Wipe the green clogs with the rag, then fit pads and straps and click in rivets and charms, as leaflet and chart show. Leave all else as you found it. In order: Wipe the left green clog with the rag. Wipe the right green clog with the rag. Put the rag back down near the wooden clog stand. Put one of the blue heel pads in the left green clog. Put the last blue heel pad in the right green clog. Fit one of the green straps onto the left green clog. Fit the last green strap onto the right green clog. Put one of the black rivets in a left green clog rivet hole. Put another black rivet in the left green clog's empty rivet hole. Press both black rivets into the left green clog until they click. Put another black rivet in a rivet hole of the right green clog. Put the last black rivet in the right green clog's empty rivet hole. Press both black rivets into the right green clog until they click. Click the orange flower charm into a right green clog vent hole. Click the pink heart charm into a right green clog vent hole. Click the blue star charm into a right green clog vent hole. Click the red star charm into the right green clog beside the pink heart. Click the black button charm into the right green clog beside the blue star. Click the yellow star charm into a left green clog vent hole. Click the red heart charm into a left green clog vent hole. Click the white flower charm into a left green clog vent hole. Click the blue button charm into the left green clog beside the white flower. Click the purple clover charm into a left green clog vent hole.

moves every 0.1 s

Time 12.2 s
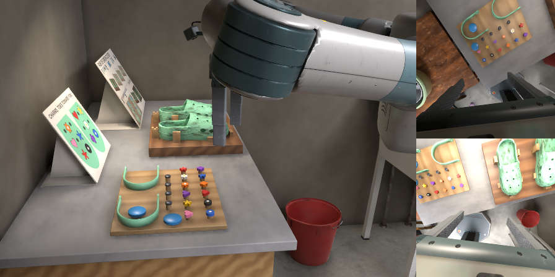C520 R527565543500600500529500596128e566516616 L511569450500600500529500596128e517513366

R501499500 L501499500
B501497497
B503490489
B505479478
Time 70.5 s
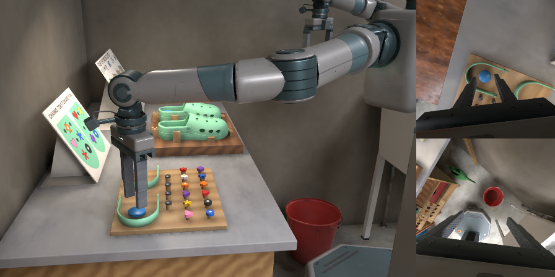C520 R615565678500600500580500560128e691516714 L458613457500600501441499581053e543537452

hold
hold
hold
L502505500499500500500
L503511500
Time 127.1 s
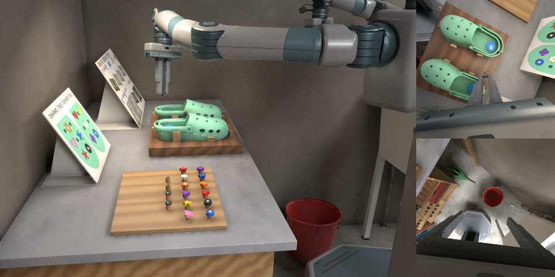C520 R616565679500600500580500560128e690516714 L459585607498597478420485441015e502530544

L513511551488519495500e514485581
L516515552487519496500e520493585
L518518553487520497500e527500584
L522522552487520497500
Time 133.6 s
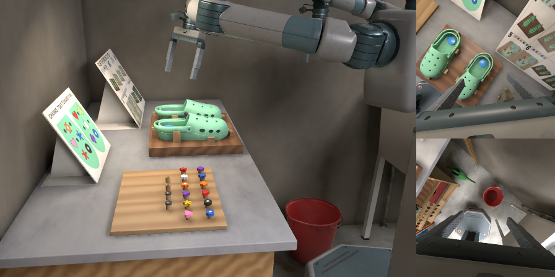C520 R616565679500600500580500560128e690516714 L473572632477597488427491568126e506513558

L504506482503521493500
L506512484502521493500
L506517487502521493500
L507520489502521492500
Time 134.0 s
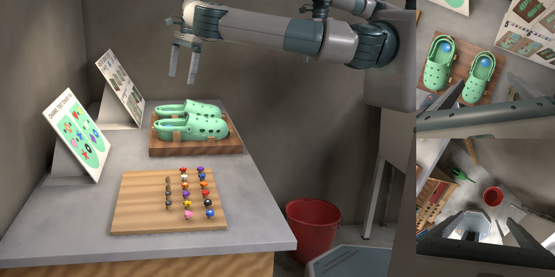C520 R616565679500600500580500560128e691516714 L474577627483598496446494584126e503516547

L506522491501521492500
L507524492501521492500
L507525495500522493500
L507527495500521493500
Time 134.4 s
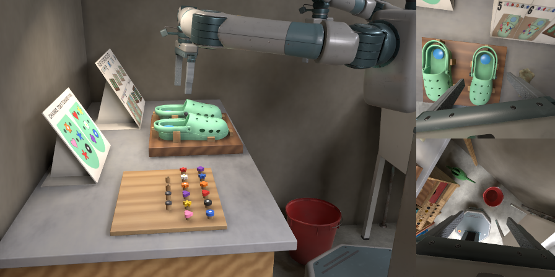C520 R615565679500600500580500560128e690516714 L476585625491600500468497595126e502521542

L508527496500520493500
L508528496499519494500
L507524497499516495500
L506519498499512496500
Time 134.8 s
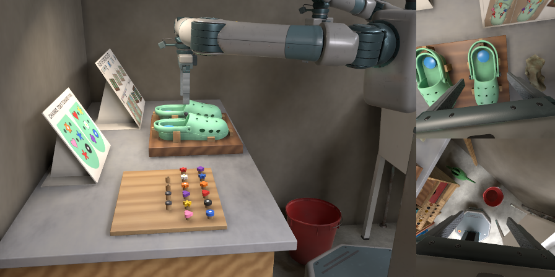C520 R615565679500600500580500560128e690516714 L478595624499600500489500599126e502526541

L504511499
hold
hold
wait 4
L501498501
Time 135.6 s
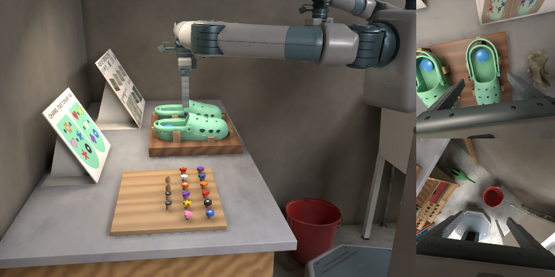C520 R615565679500600500580500560128e690516714 L479597624500600500493500600126e502528541

hold
hold
hold
hold
L502508499
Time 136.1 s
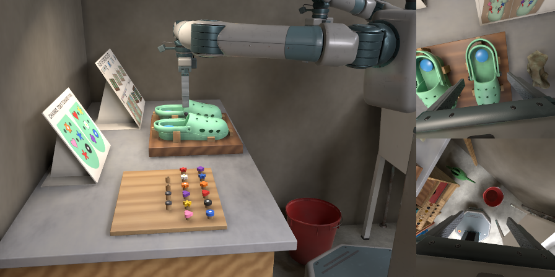C520 R615565679500600500580500560128e690516714 L479597624500600500492500600126e502528542

L502517499
L502525498500499500500
L502524498
L502516498501499500500
